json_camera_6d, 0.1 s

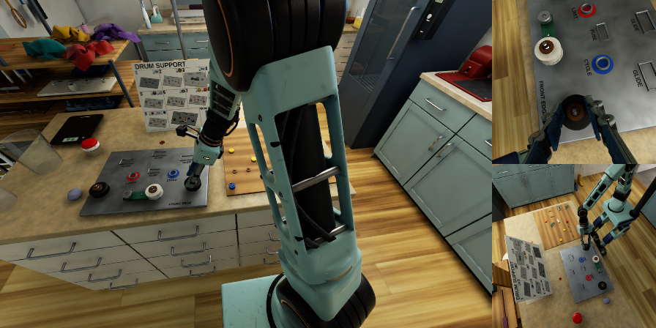R -188 45 678, -47 64 61, -13 -74 66, 37. Base. Camera 610, 0 -67 -74
{"arm": {"position": [-0.188, 0.045, 0.678], "rotation": [-0.874, -0.228, -0.429, -0.133, -0.737, 0.663], "gripper": 0.037}, "base": [0.000, 0.000, 0.000]}

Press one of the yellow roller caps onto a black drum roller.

{"arm": {"position": [-0.188, 0.042, 0.675], "rotation": [-0.875, -0.226, -0.428, -0.133, -0.737, 0.662], "gripper": 0.037}, "base": [0.000, 0.000, 0.000]}
